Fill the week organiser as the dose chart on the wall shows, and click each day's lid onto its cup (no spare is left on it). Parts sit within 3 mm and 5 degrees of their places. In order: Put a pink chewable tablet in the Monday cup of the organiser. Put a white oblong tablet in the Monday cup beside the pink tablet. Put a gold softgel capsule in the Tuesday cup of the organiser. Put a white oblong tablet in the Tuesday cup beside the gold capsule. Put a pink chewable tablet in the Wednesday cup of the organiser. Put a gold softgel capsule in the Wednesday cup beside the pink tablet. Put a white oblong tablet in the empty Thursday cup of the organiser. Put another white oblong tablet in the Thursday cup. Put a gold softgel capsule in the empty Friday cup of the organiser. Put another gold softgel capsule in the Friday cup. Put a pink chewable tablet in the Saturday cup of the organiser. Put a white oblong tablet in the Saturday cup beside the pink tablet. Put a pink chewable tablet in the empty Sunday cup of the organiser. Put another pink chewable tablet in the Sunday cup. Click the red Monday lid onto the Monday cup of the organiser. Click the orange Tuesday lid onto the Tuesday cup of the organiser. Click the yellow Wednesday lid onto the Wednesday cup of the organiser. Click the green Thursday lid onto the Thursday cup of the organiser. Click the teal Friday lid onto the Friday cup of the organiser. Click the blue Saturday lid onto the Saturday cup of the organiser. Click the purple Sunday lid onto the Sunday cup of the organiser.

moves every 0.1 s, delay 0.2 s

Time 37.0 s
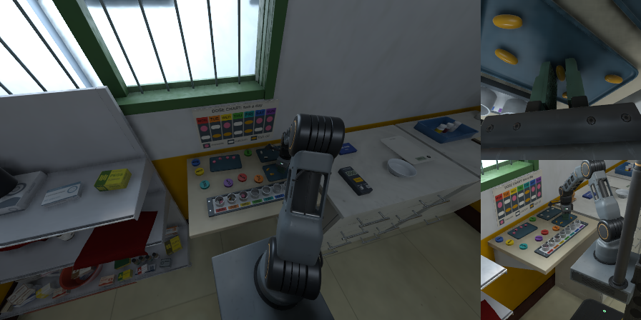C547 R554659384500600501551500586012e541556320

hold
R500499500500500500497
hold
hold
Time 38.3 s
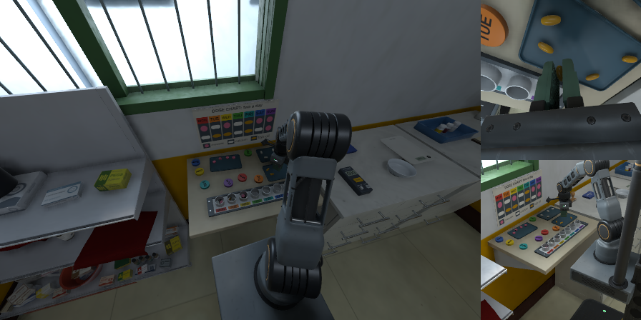C547 R544649377500600501562499578009e536548310

R451500466500520500500
R452500463500520500500
R459501460500521500500
R467503459500520501500
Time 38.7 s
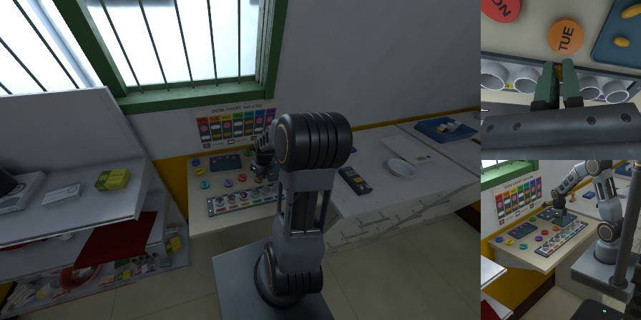C547 R522649362501600501583499556009e528543299

R479510470500516501500
R490515483499512500500
R497511494499507500500
hold
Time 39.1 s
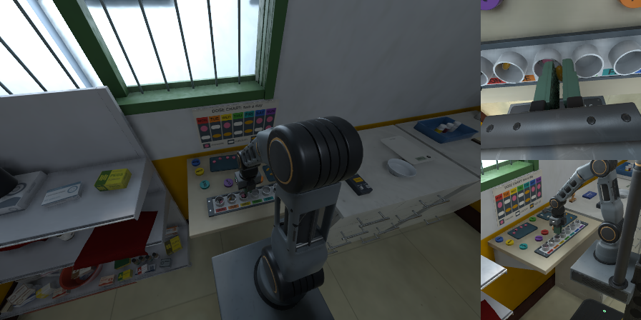C547 R507651347501600501595499531009e525540291

R500500500
hold
hold
hold
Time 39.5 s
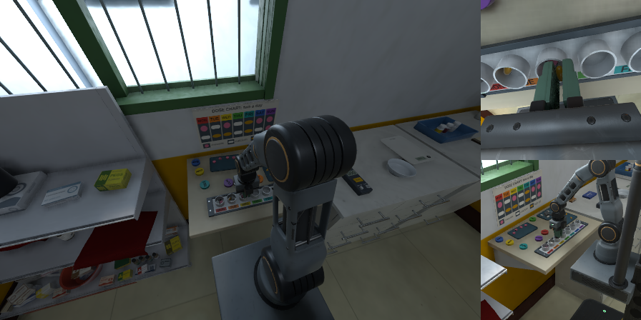C547 R507654345501600501597499525009e524541292

R500500500500500500509
hold
hold
hold
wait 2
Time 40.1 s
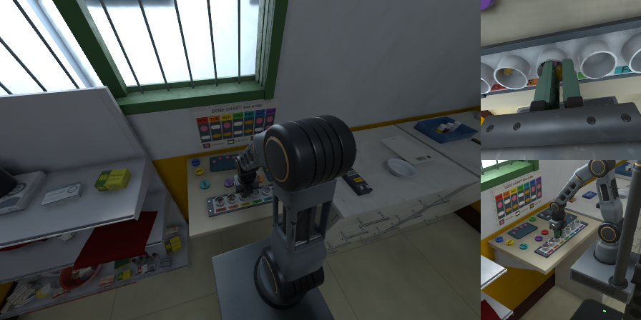C547 R507654345501600501597499525013e524541292

hold
hold
hold
hold
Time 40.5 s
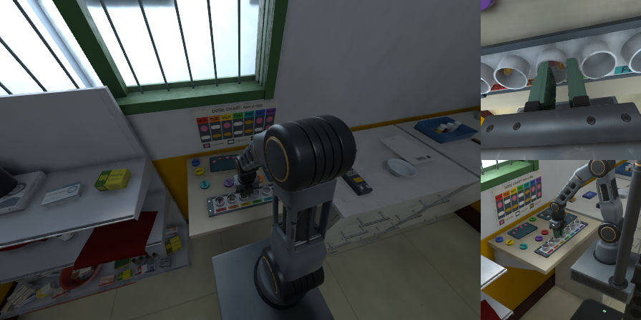C547 R507654345501600501597499525018e524541292

hold
R502491504
R504484512
R510487529
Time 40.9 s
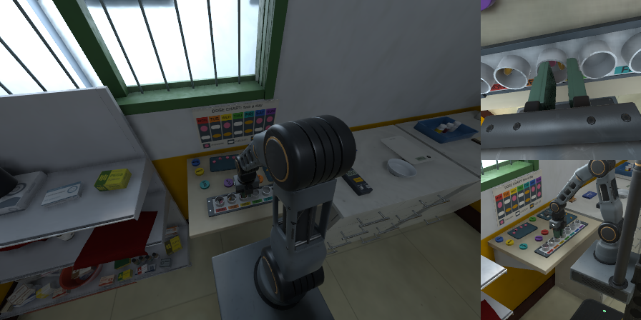C547 R507653345501600500597499525018e524541292

R515493547
R519498557
R520500559
R521501561
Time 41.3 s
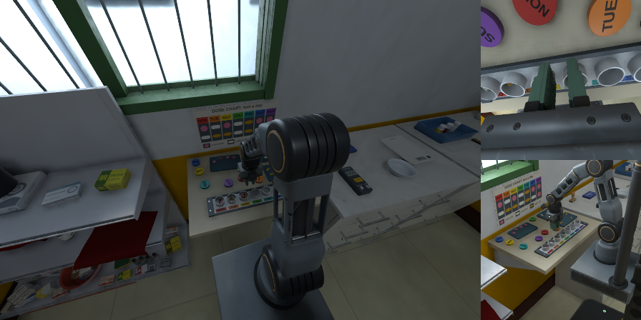C547 R512648360500600500597500525018e525542296

R520501561
R520501560
R520501560501501500500
R520501560
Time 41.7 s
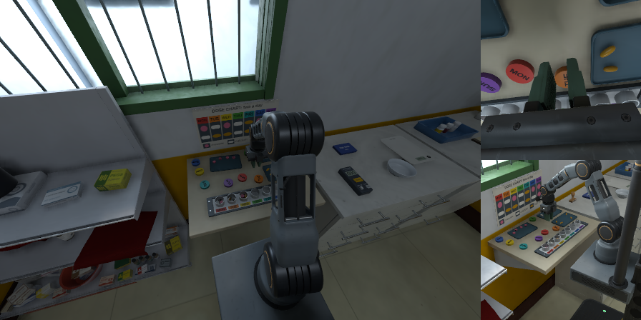C547 R521648387500600500597500525018e527551314

R519502558
R515506545
R510509529
R504507514
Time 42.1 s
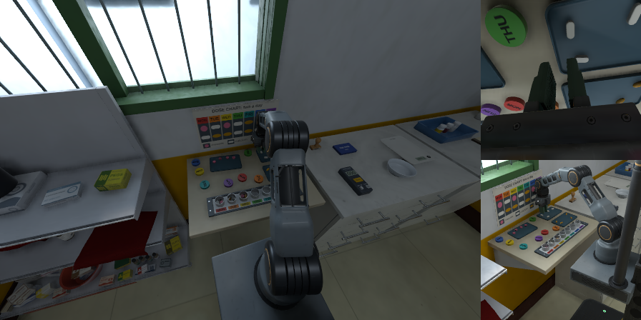C547 R529649412500600500597500524018e530567331

hold
hold
hold
R500508500
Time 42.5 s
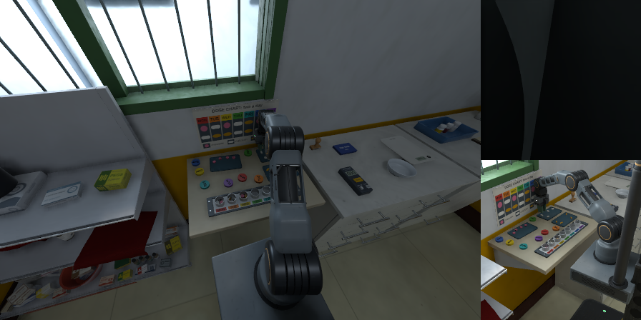C547 R531651417500600501597499524018e531575337

R500515500
R500517500
R500514500500500500497
R500510500
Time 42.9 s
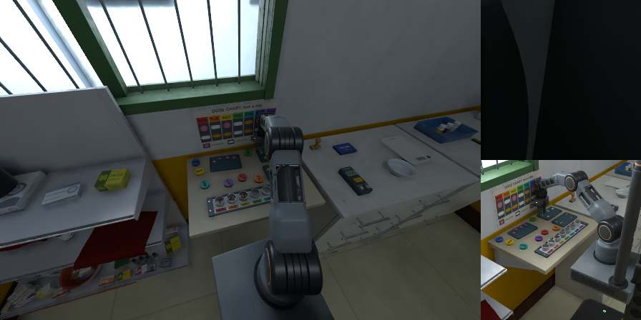C547 R531655417501600501597499524018e531576338

R500506500
hold
R500501500500500500497
R500500500500500500497
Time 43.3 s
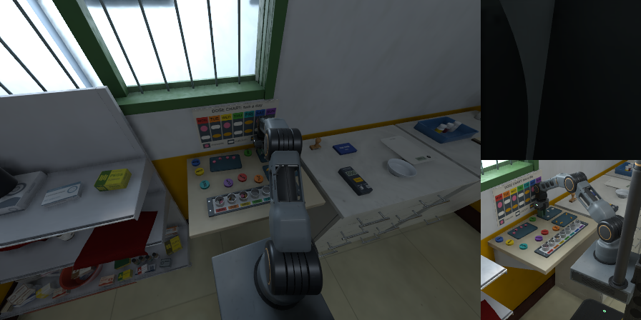C547 R531659417501600501597499524015e531578339

R500500500500500500497
R500500500500500500497
R500500500
hold
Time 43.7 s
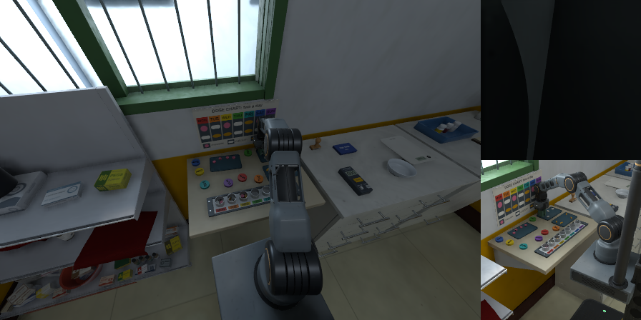C547 R531659417501600501597499524010e531578339

R500500500500500500497
hold
R500498500
R500490500
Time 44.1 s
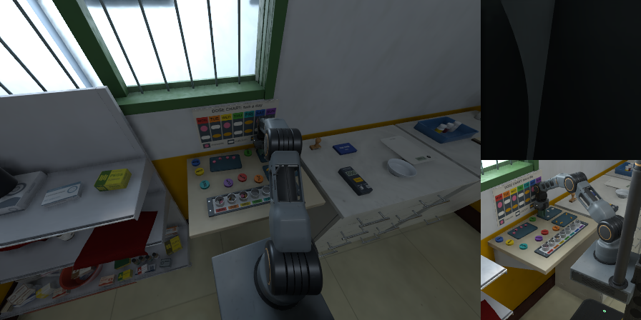C547 R531659417501600501597499524009e531578339

R499481498
R497477486
R494479472
R491486459
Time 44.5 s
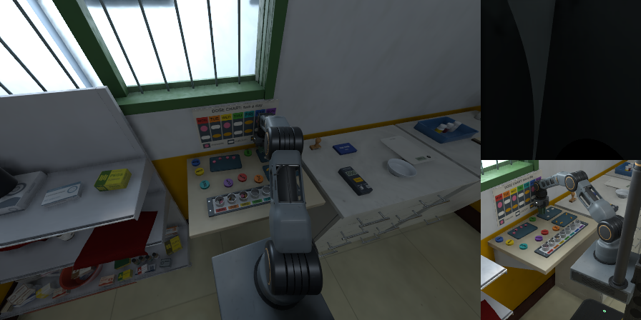C547 R531654416501600501597499524009e531575337

R488495449
R487499444
R488499444
R488499444
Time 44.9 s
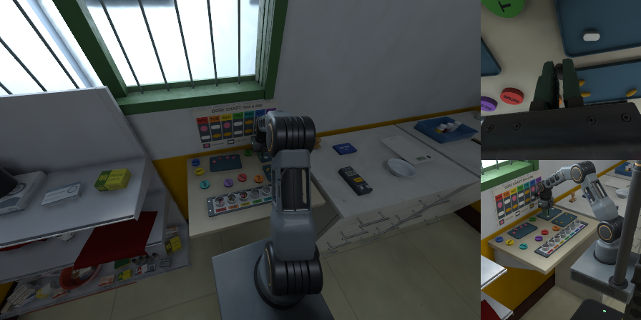C547 R526649397501600501597499524009e529560325

R487500444
R487500444
R488500445499499500500
R488501446
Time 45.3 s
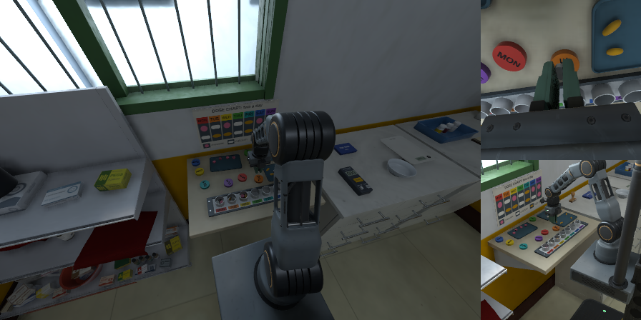C547 R521649372501600501597499524009e528547309

R489504450
R492510465
R496514481
R498510493
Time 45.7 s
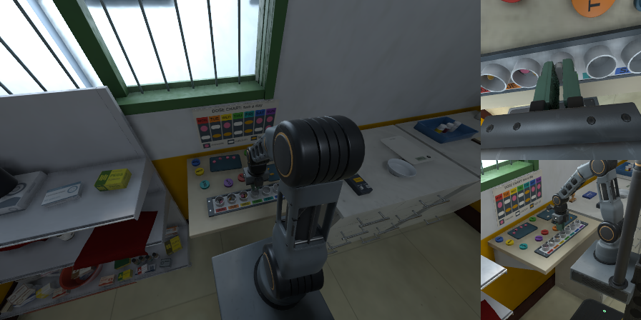C547 R516650350501600501597499525009e527541293

hold
R500500500
hold
hold
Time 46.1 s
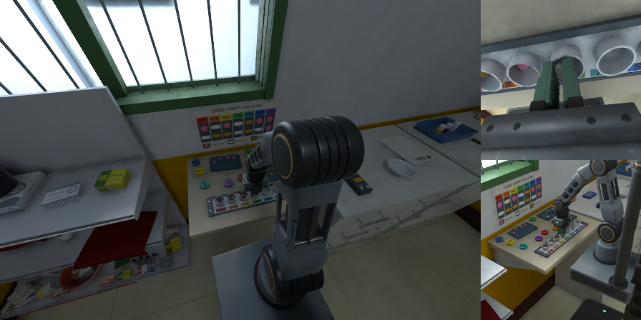C547 R515654347501600501597499525009e526541292

hold
R500500500500500500509
hold
hold
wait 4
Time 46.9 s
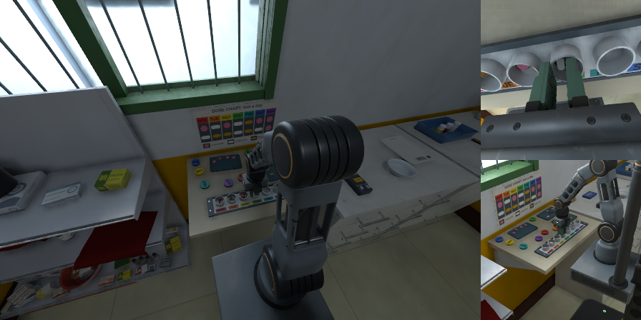C547 R515654347501600500597499525018e526541292

hold
hold
R501492503500501500500
R504485509500503500500
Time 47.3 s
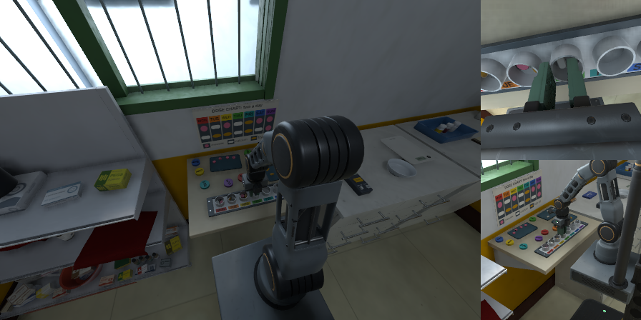C547 R515654347501600500597499525018e526541292

R511486524500504500500
R518492539500504500500
R521497549500505500500
R523499552500505500500
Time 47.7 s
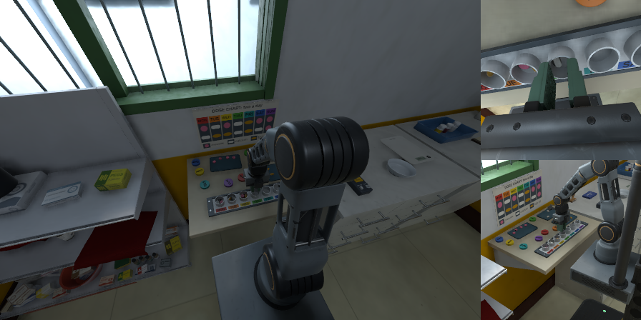C547 R518649352500600501598499522018e527541293

R524501553500505500500
R524501553501505500500
R524501553501505500500
R523501553501505500500
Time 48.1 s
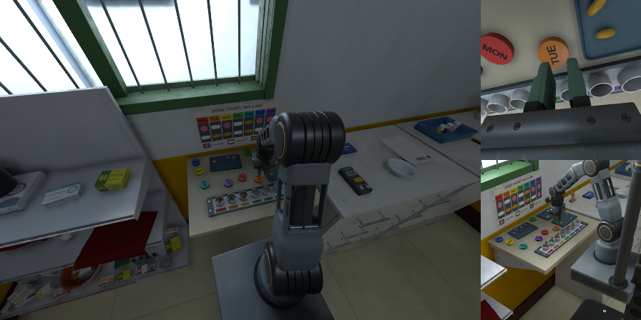C547 R528648374500600500599500514018e530547307

R523501554500505500500
R523501553500505499500
R523502553501506499500
R522503550501505500500
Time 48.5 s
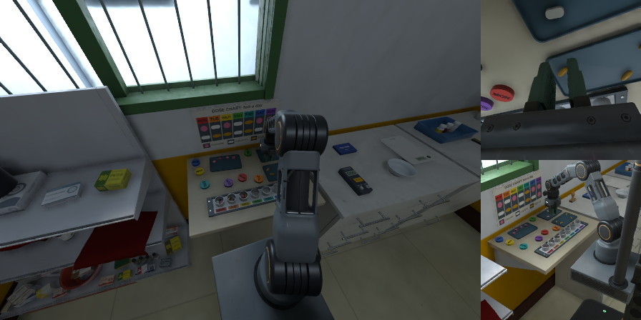C547 R538648397500600500600500507018e534558323

R517506537501504500500
R511508524501503500500
R504505511
R501502504
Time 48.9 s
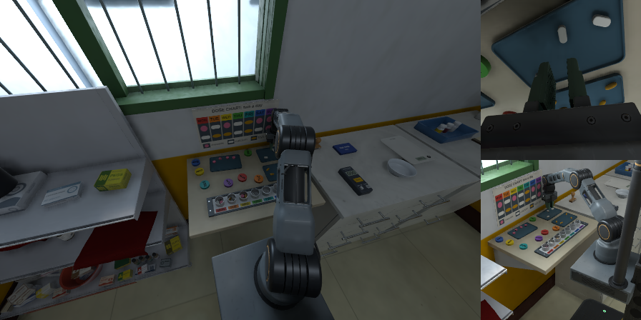C547 R547649417500600500600500499018e538575337

hold
hold
R499508500
R499516500
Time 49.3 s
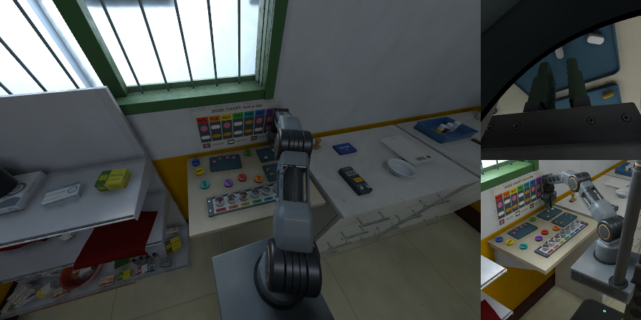C547 R549651420500600501600500498018e539579339

R500517500
R500514500500500500497
R500510499
R500506500
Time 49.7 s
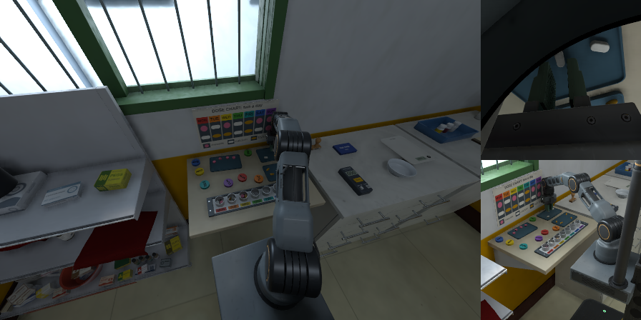C547 R548656420500600501600500498018e539581340

R500502500
R500501500500500500497
R500500500500500500497
R500500500500500500497
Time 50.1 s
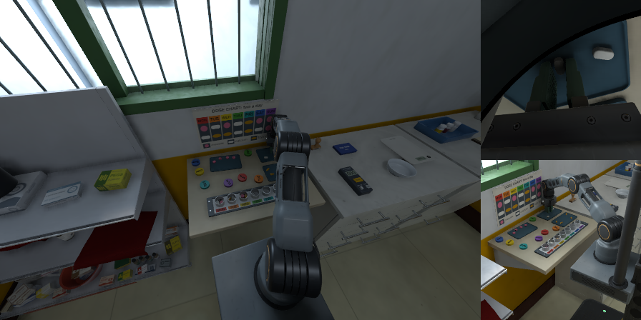C547 R549659420500600501600500498015e539582341

R500500500500500500497
hold
R500500500500500500497
hold
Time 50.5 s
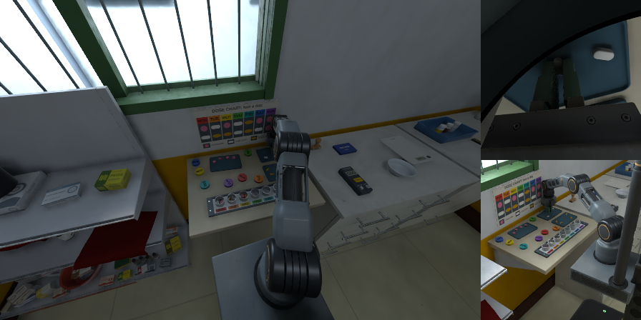C547 R549659420500600501600500498010e539582341

hold
R500488500
R499478497
R494475483500499500500
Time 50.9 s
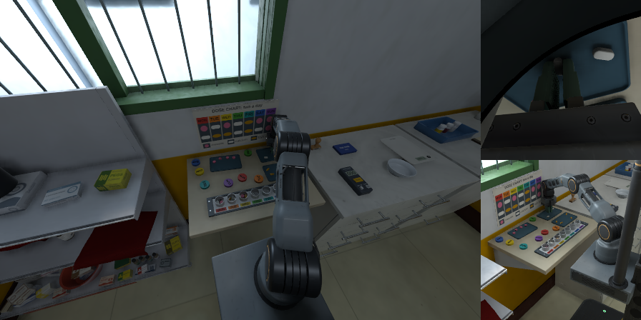C547 R549659420500600501600500498009e539582341

R487481467500497500500
R482488454500496500500
R479495446499495500500
R478499443499494500500
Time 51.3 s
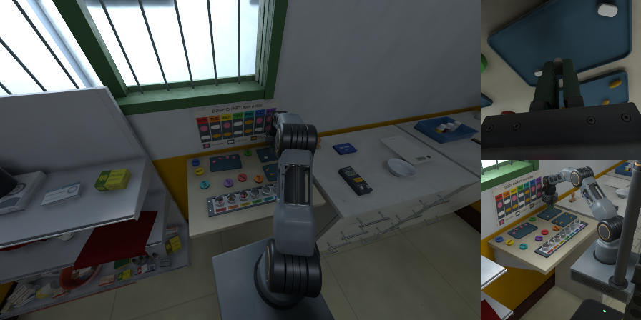C547 R545649410500600501600500501009e538571334

R477499441500494500500
R478499442500494500500
R478500442499494500500
R478500443499494500500
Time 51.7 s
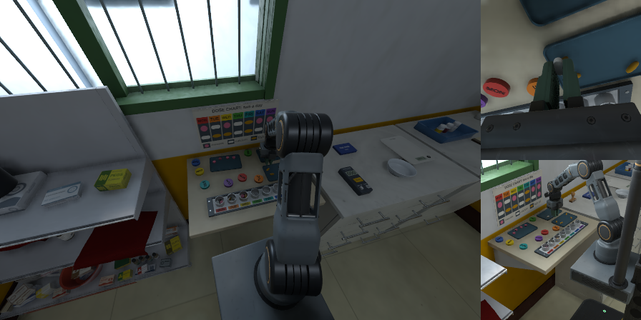C547 R535649385501600501600499510009e533553317

R478500443499494500500
R478501443499494500500
R480504447499494500500
R485510462500495501500
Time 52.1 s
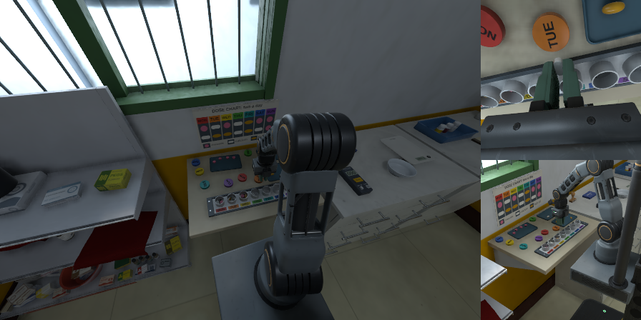C547 R525649360501600501598499519009e529543300

R492514479500497501500
R497510492499498500500
hold
hold
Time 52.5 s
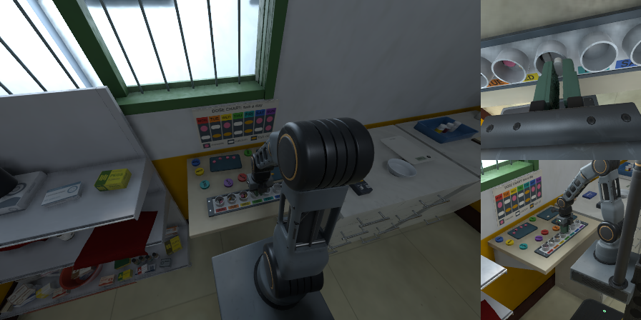C547 R520654346500600501597499525009e528540290

R500500500
R500500500500500500509
hold
hold
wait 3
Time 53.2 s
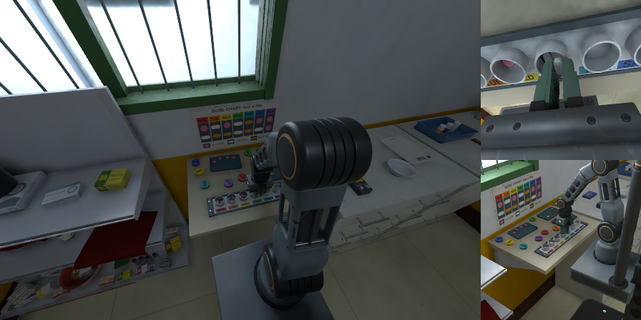C547 R520654346500600501597499525009e528540291

hold
hold
hold
R501493503500490500500
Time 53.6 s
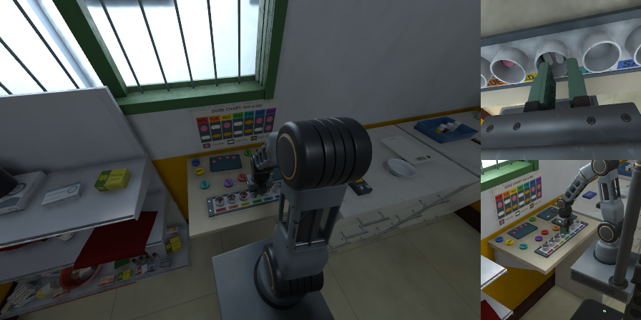C547 R520654346500600501597499525018e528540291

R504487507500477500500
R513488519500465500500
R521492532500457501500
R527497541499454501500
